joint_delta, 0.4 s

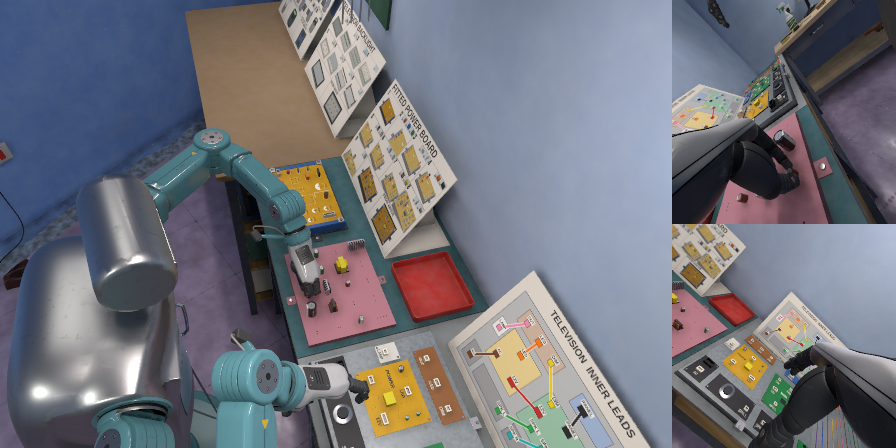R joints 137 65 -73 130 98 -102 65, 404 -252 1120, 0 0 -100, 100 0 0, 96, tips 15 -12 123, 21 106 124, 4 106 125. L joints 94 53 -83 119 92 -53 -10, 461 106 883, 1 -5 -100, -27 96 -5, 1, tips 15 -34 124, 16 -58 126, 6 -43 74. Torso joints 194. Base. Camera 318 -536 1916, 20 61 -76, 96 -28 3

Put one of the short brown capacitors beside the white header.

L514500511501516485504499t501486495i502512495m500500495 B500500500
